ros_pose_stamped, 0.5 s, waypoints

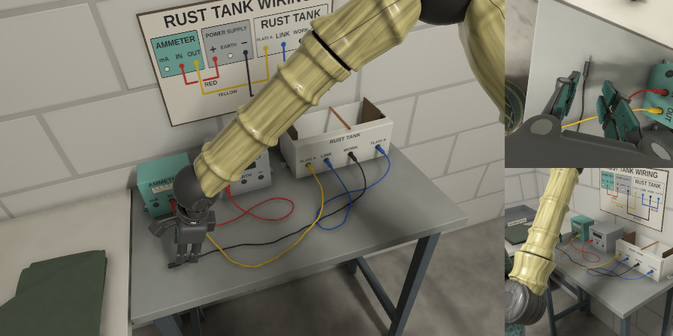R 726 191 878, 30 19 -93, 89 -41 20, 41. Camera 202 278 1503, 67 -37 -64, -56 -82 -11
pose: {position: {x: 0.7262, y: 0.1913, z: 0.8782}, orientation: {x: 0.820, y: 0.543, z: 0.183, w: 0.002}}
gripper: {position: 0.0406}

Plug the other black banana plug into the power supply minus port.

pose: {position: {x: 0.7249, y: 0.1991, z: 0.8746}, orientation: {x: 0.812, y: 0.554, z: 0.181, w: 0.003}}
